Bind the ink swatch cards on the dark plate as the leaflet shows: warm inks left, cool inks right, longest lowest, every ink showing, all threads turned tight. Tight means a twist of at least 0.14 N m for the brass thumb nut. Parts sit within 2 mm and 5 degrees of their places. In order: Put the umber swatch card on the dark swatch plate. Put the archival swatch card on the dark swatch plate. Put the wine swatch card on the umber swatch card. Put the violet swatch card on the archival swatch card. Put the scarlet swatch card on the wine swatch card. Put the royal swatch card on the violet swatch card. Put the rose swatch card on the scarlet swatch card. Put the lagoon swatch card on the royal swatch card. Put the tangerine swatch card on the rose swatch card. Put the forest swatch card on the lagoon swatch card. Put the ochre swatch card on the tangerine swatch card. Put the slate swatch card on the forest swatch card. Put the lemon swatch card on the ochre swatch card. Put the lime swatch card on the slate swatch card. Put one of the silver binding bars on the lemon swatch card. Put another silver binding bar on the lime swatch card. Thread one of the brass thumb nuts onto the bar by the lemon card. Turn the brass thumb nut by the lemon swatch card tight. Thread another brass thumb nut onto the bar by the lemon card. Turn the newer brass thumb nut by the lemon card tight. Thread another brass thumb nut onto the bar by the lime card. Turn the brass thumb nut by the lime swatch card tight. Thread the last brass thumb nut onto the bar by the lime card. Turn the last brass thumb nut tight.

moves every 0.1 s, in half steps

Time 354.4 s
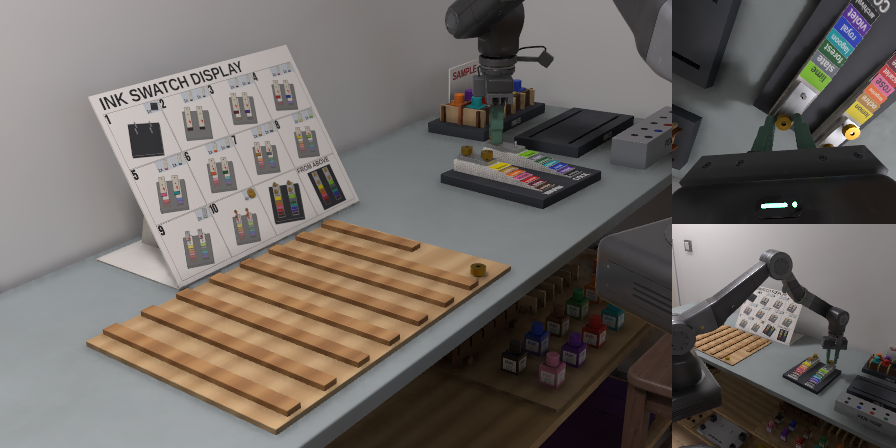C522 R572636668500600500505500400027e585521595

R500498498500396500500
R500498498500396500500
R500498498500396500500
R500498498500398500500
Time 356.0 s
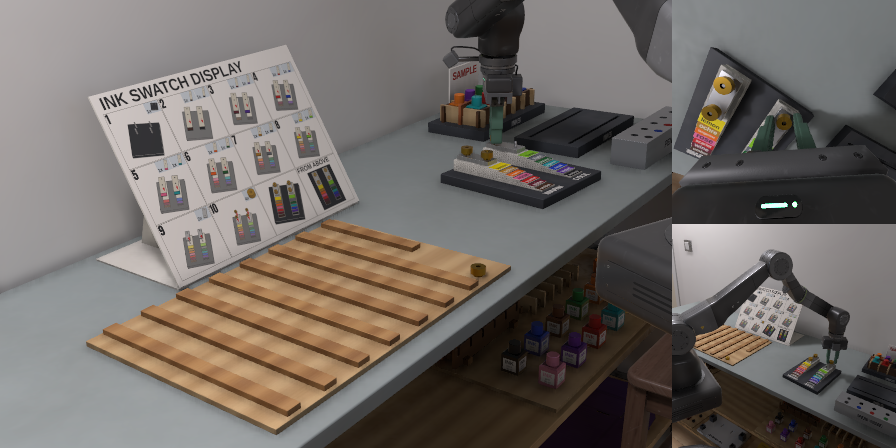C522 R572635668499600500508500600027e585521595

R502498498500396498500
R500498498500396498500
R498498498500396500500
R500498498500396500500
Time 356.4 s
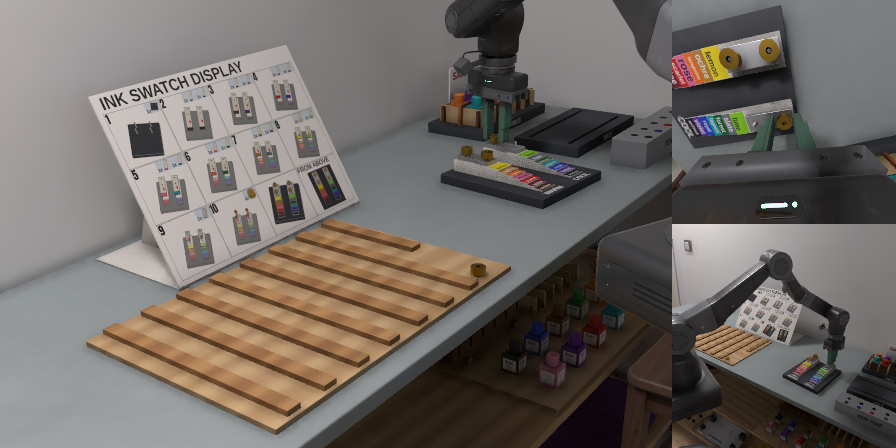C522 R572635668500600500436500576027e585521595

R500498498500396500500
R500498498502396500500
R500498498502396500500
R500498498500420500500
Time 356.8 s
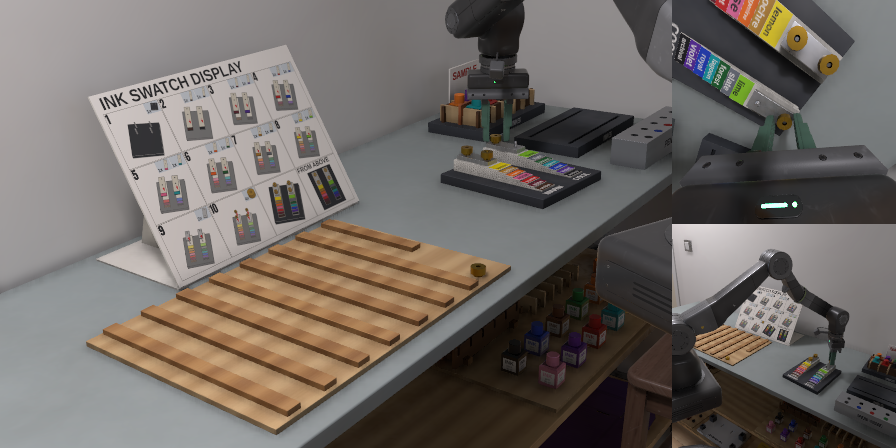C522 R572635668500600500400500509027e585521595

R500498498500462500500
hold
hold
R500498498500500500500
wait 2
R500500500500500500473
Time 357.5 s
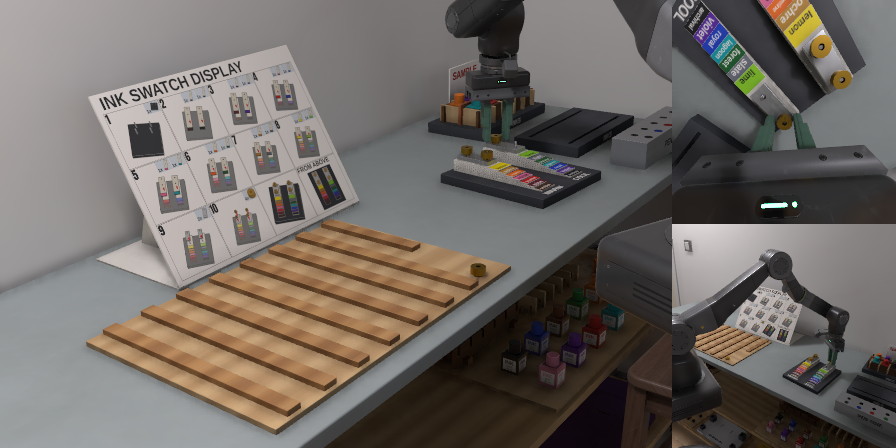C522 R572635668500600500402500482027e585521595

hold
R500498498
hold
hold
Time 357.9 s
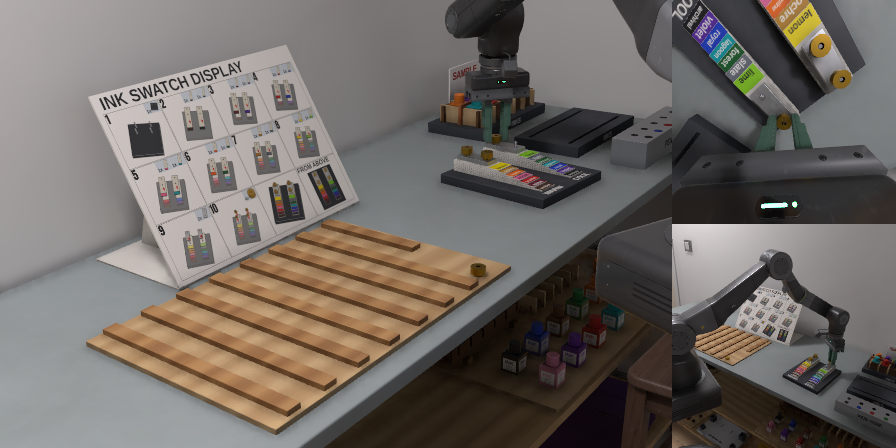C522 R572635668500600500402500482021e585521595

hold
R500498498500524500500
R500498498500566500500
R500498498500594500500
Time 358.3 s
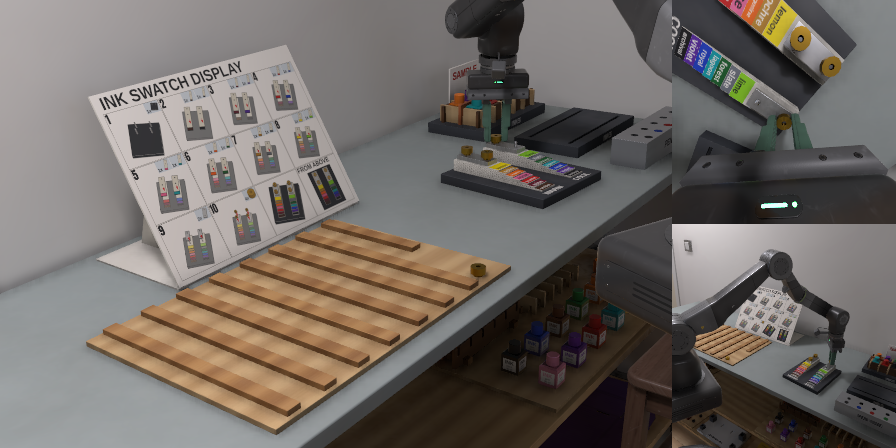C522 R572635668500600500401500514021e585521595

R500498498500602500500
R500498498500604500500
R500498498500604500500
R500498498500604500500
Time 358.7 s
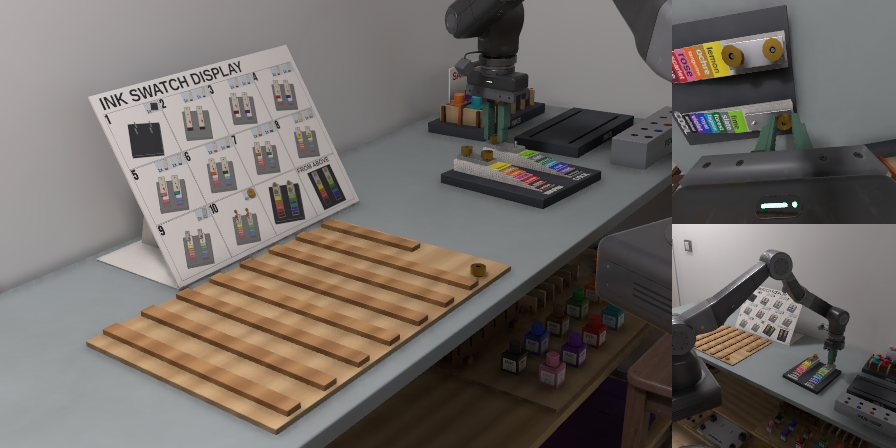C522 R572635668500600500439500579021e585521595

R500498498500604500500
R500498498500604500500
R500498498500604500500
R500498498500604500500
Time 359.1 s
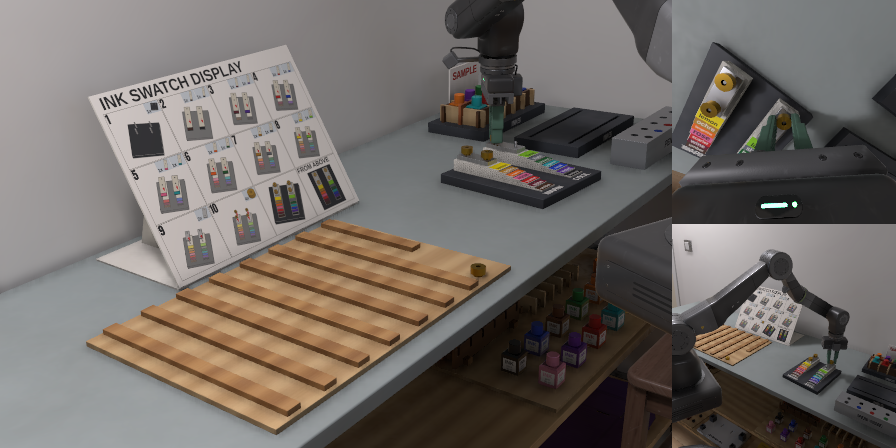C522 R572636668500600500512500599021e585521595

R500500498500604500500
R500500498500604500500
R500500498500604500500
R500500498500604500500
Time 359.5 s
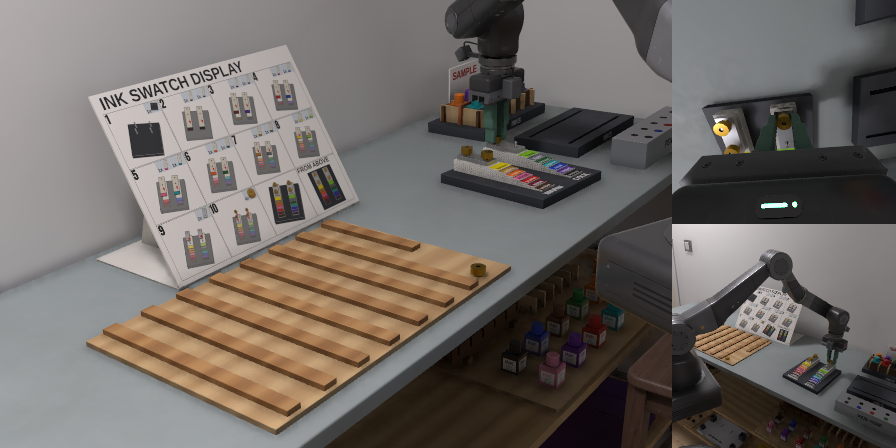C522 R572636668500600500579500562021e585521595

R500500498500604500500
R500500498500604500500
R500500498500604500500
R500500498500604500500
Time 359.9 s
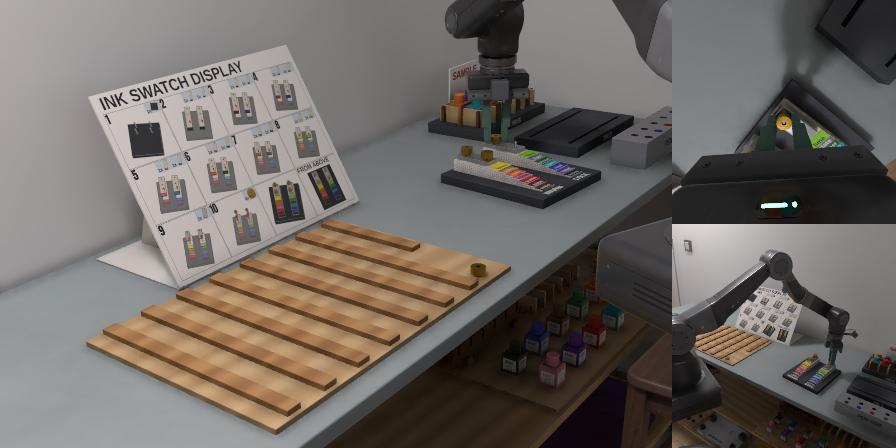C522 R572636668500600500600500499021e585521595

R500500498500604500500
R500500498500604500500
R500500498500604500500
R500500498500604500500
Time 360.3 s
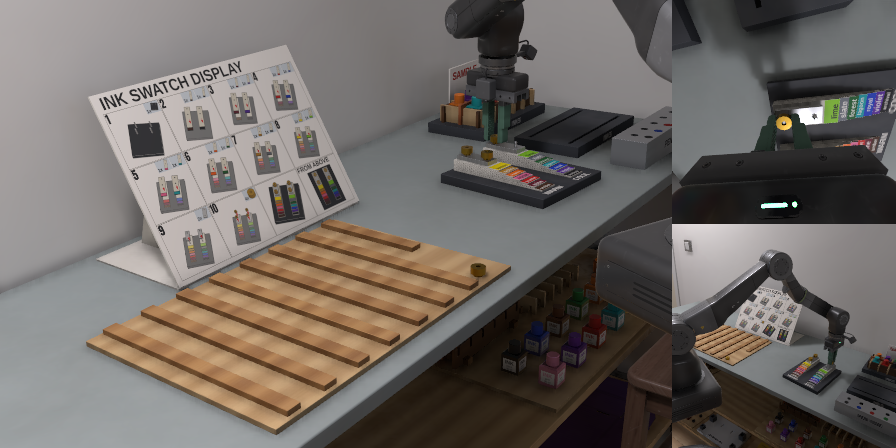C522 R572636668500600500563500423021e585521595

R500500498500604500500
R500500498500604500500
R500502498500606500500
R500500498500606500500
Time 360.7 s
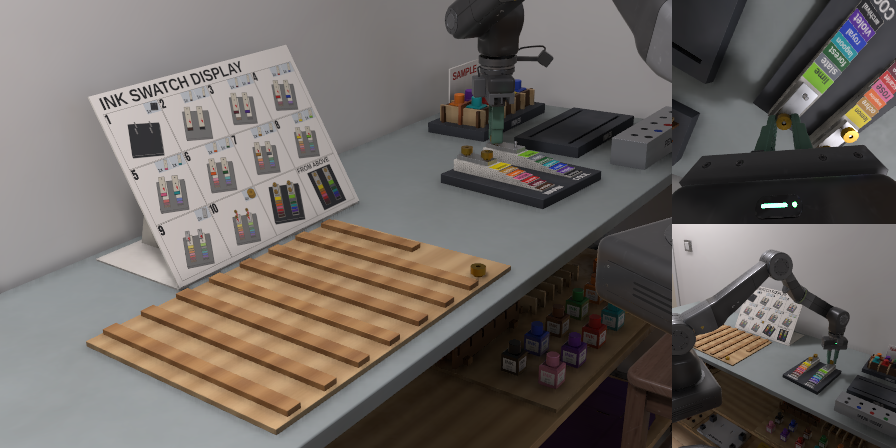C522 R572636668500600500491500400021e585521595

R500500498500606500500
R502502498500606500500
R502502498500606500500
R500500498500584500500
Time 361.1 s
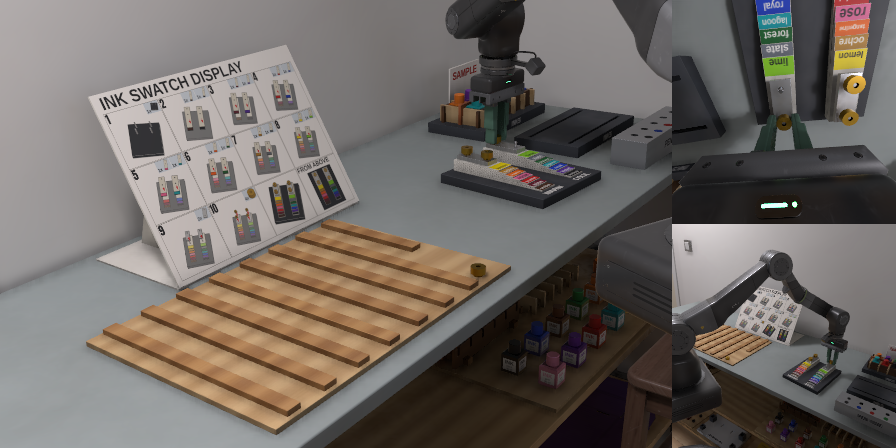C522 R572636668500600500430499428021e585521595

R500500498500542500500
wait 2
R500500498500502500510
R500500498500502500507
hold
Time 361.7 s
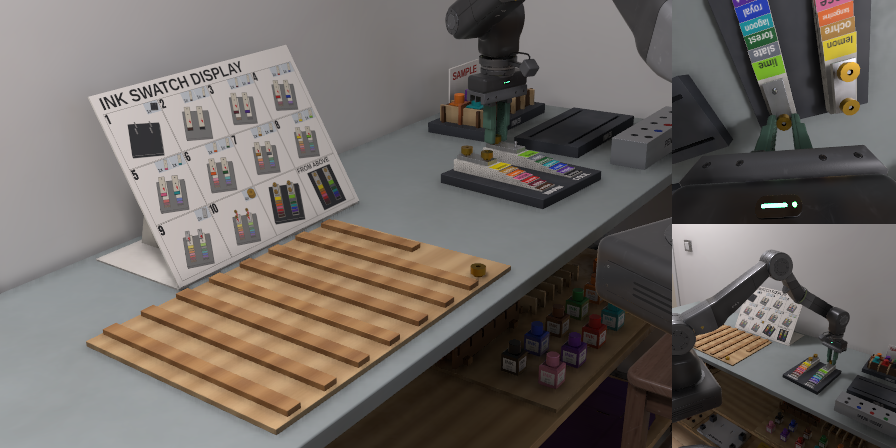C522 R572636668500600500419499442021e585521595

hold
hold
hold
R500496498
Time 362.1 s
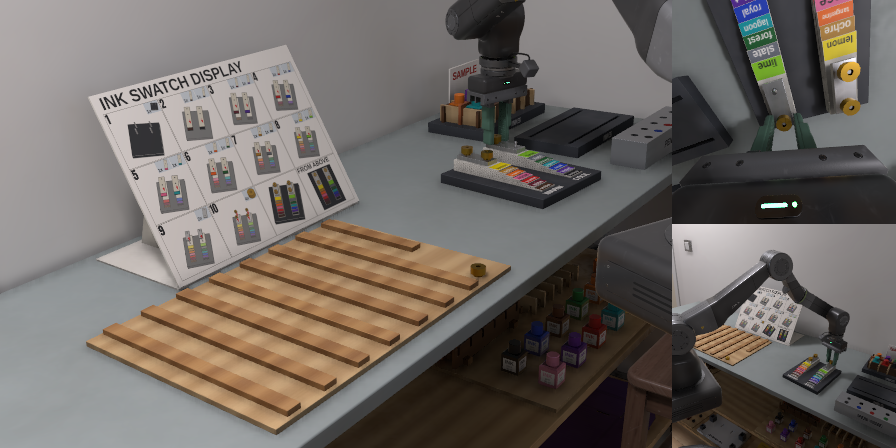C522 R572636668500600500418499442028e585521595

R500492498
R500486498
R501472496502498500500
R500462492500494500503
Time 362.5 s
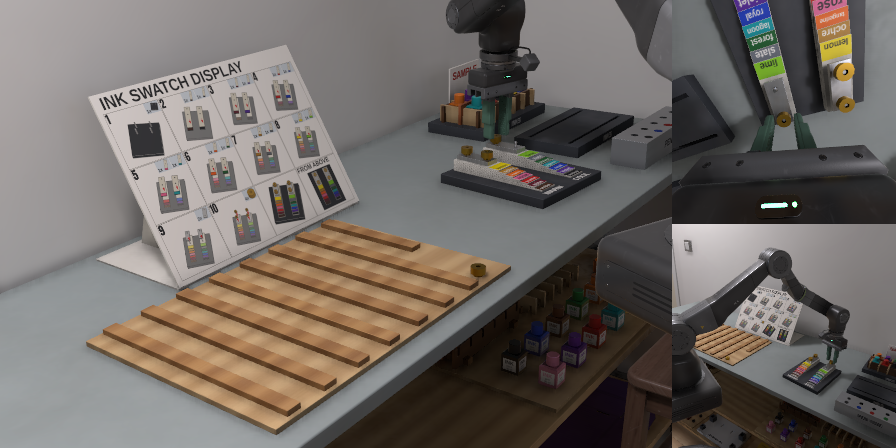C522 R572632668499600500419500441028e586519594

R495466475500482500500
R490478455500466500500
R485488430500446500500
R483496409500430500500
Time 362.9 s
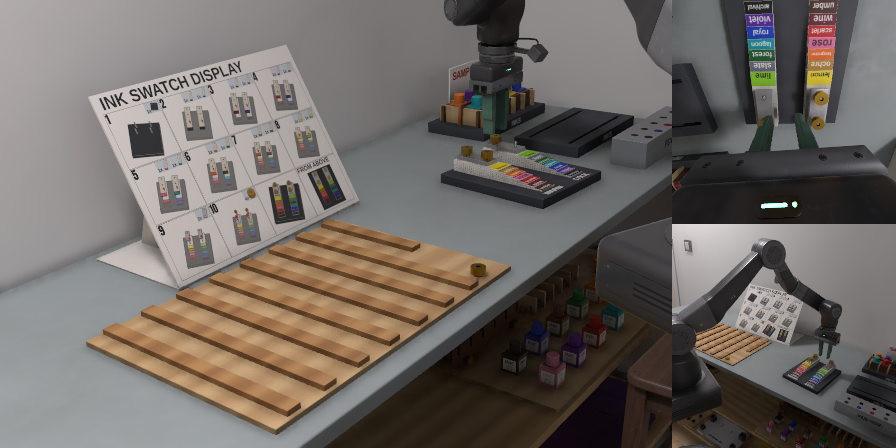C522 R570628659499600500436500424031e585511588

R481498395500422500500
R480498390500418500500
R478498390500416500500
R478498392500416500500
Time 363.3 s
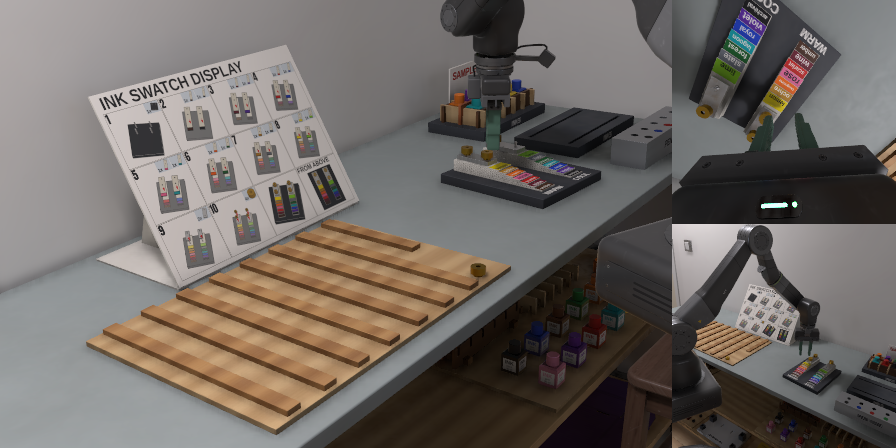C522 R565628633500600500499500400031e582501576

R480498392500416500500
R480500392500416500500
R480500390498418500500
R480498390498418500500
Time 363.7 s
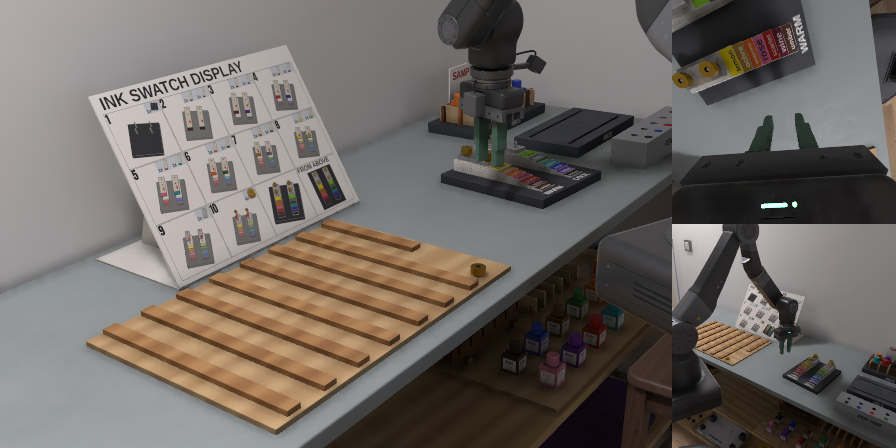C522 R560628610500600500558500418031e579493564

R480498392500416500500
R480500392500416500500
R480500392498416500500
R480498392498418500500
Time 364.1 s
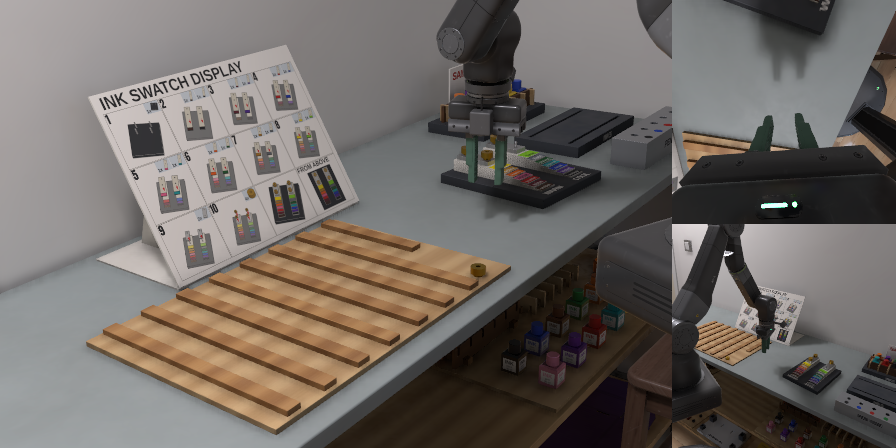C522 R556628590500600500592500461031e575488551

R480498390500418500500
R480498390500416500500
R480498392498416500500
R480500394498418500500
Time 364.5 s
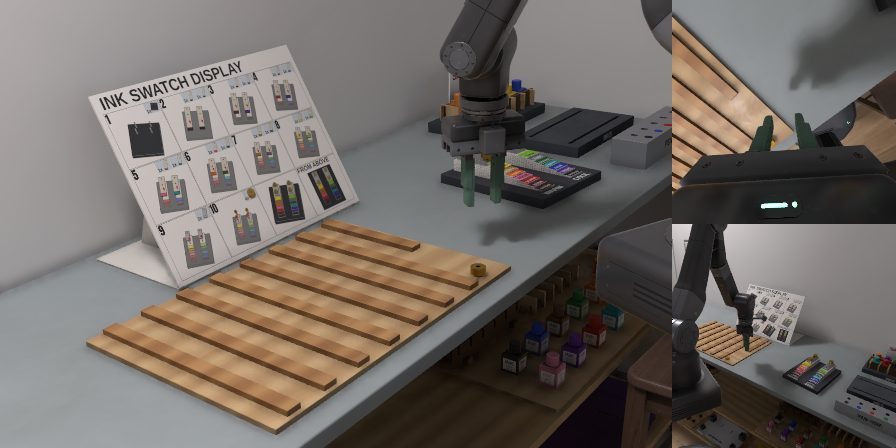C522 R551628566500600501597500523031e572484536

R481502397498420502500
R482506405498426502500
R486520426500442500500
R492536448500460500500
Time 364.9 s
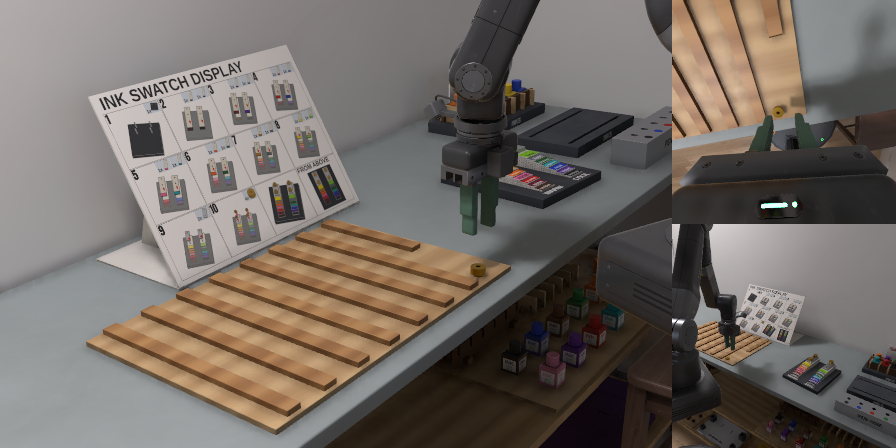C522 R547630546500600501572499570031e567484524

R495546473498480502500
R500548490498492500500
R500536498
R500520500
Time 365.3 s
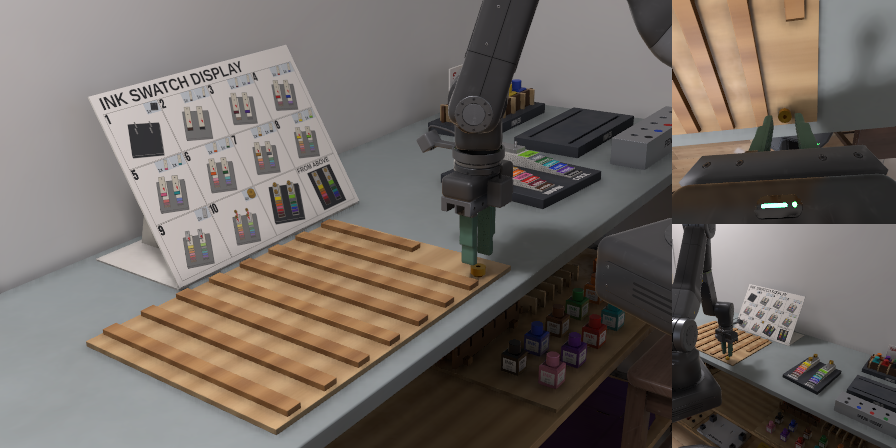C522 R546640543501600500564499577031e557491524

R502508500
hold
hold
R502498500
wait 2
R502500502
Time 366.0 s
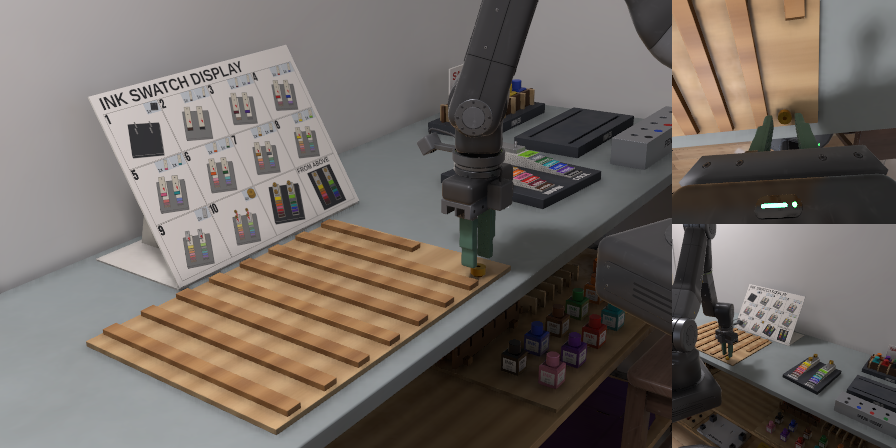C522 R546641543500600500564500577031e555492524

R504500503
hold
hold
hold
R502502500
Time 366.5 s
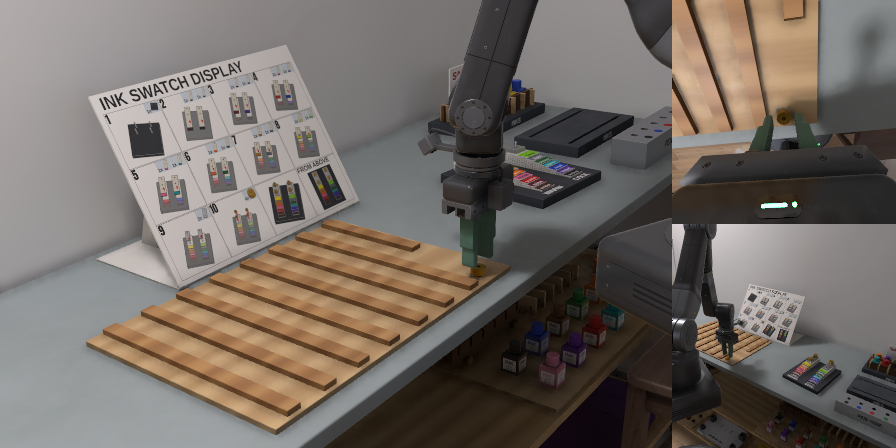C522 R546641543500600500564500577031e555492524

R502506500
R502514500
R504520501
R504516501
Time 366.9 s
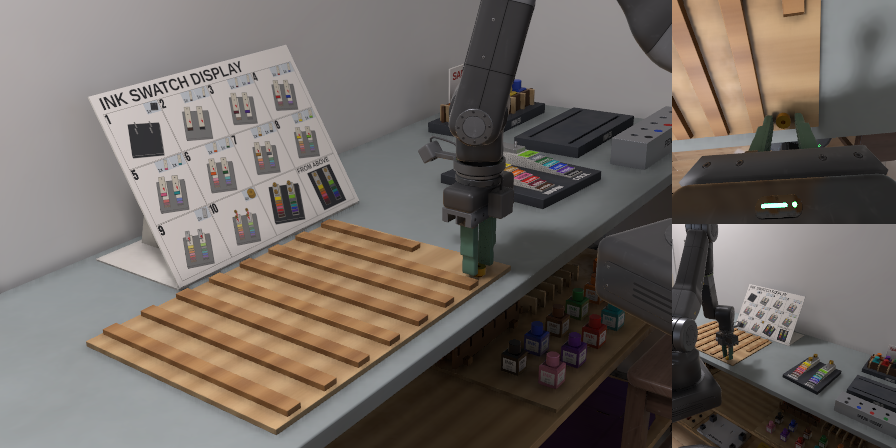C522 R547644543500600500564500577031e552495525

R502508500
R502504498500500502500
hold
hold
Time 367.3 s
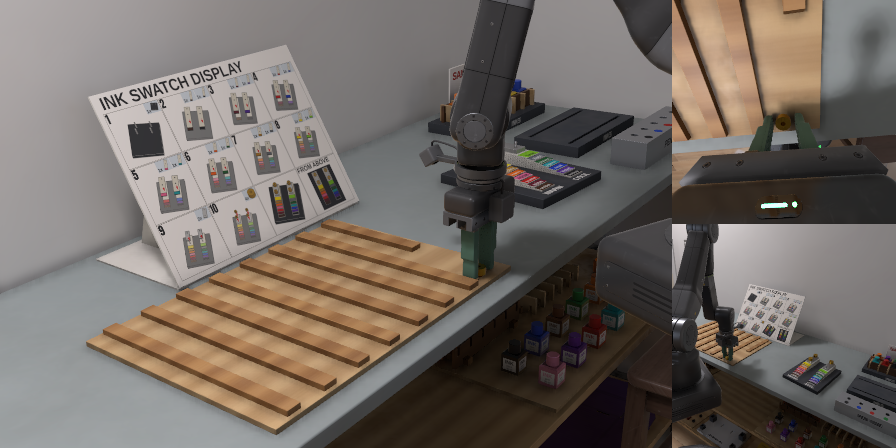C522 R547645543500600500564500577031e551496526

R502498500500500500469
hold
hold
hold
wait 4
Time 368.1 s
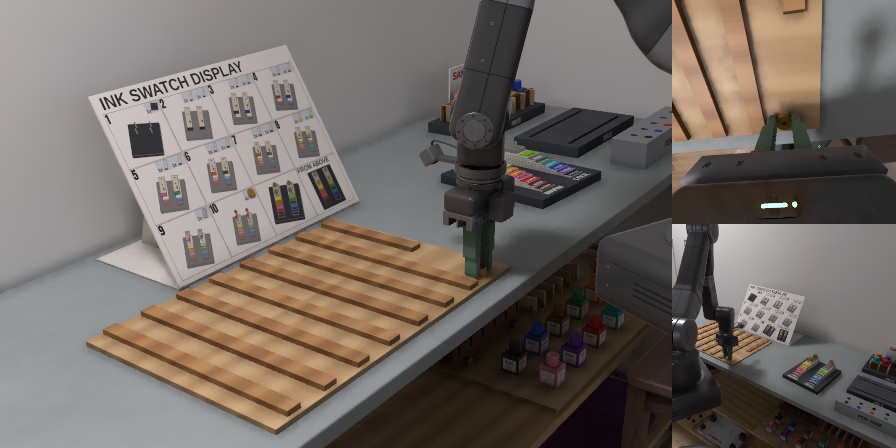C522 R547645543500600500564500577021e551496526

R502490500
R502480500
R504460503
R504442509
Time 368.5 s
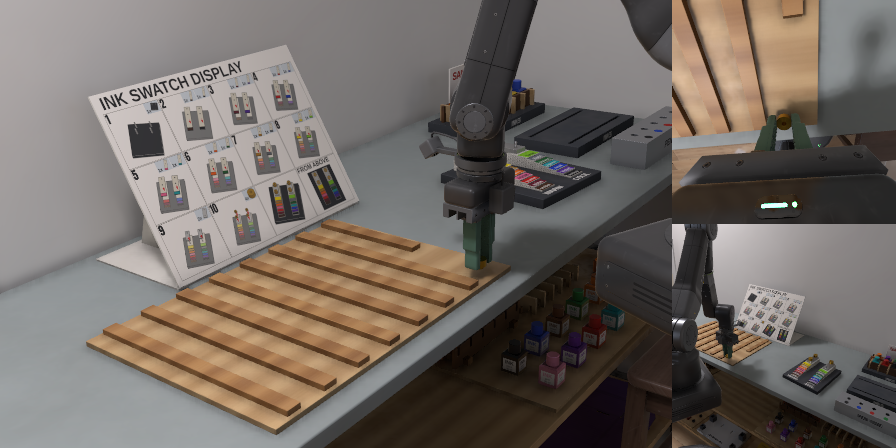C522 R547641543500600500564500577021e556492525

R509436526
R515440548500498500500
R521460571
R525480590500496500500
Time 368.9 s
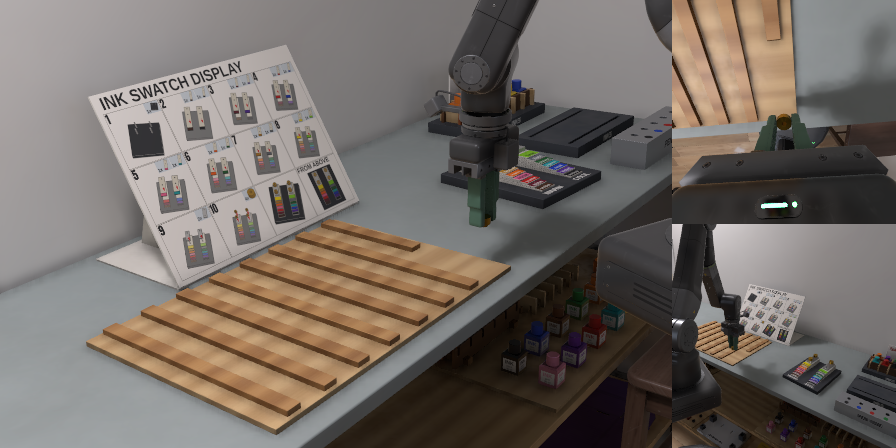C522 R549629551499600500564501577021e570483529

R529494601500496498500
R531498606502496498500
R531500606502496500500
R531500604502494500500
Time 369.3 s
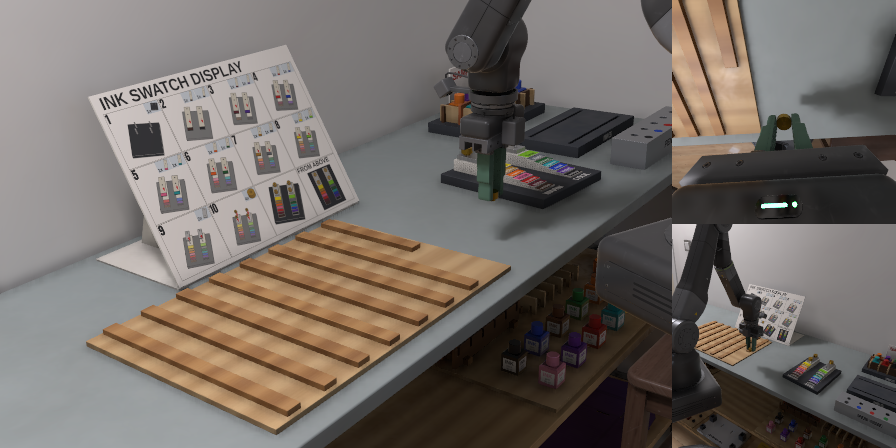C522 R555628572500600499561501579021e575485542

R531502606502494498500
R531502606502496498500
R529500603500496500500
R529500603500496500500
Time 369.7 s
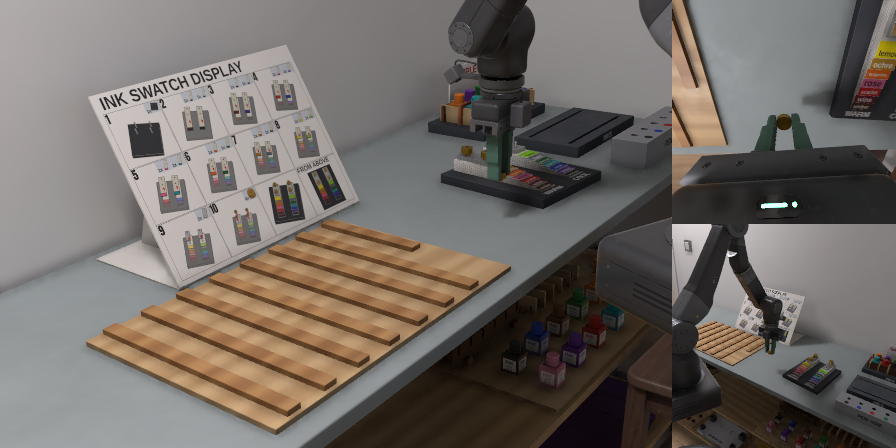C522 R562628598499600499558501581021e579488556

R531500606502496498500
R531500604502494498500
R529498601
R529498603502496500500
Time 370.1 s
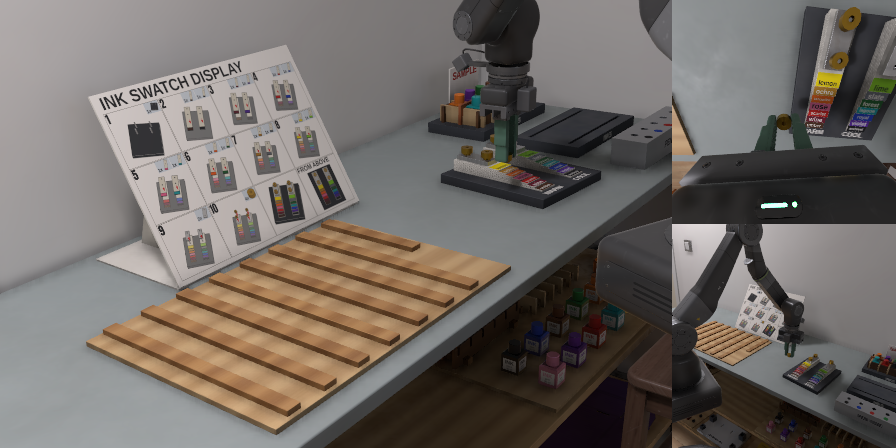C522 R568628618500600499555501583021e583494568

R529500603502496500500
R529500601502496500500
R529498601500496500500
R530498599500496500500
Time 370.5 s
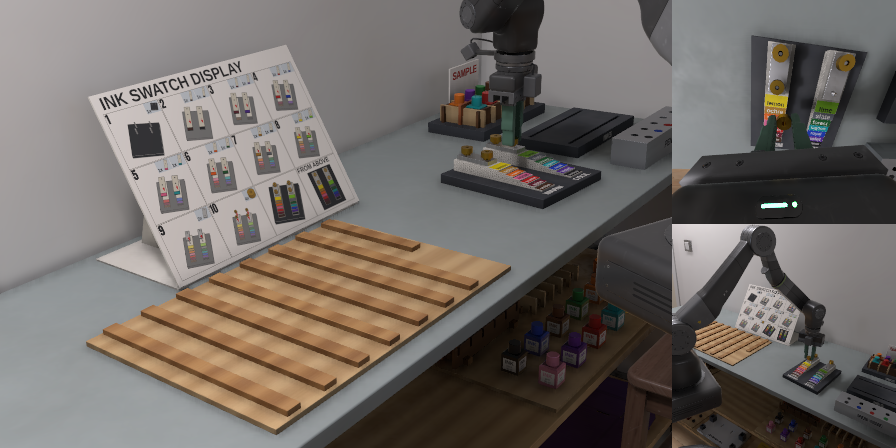C522 R575628643500600499553501585021e587502580

R525502590502496500500
R520506575502496500500
R515510550
R509512528
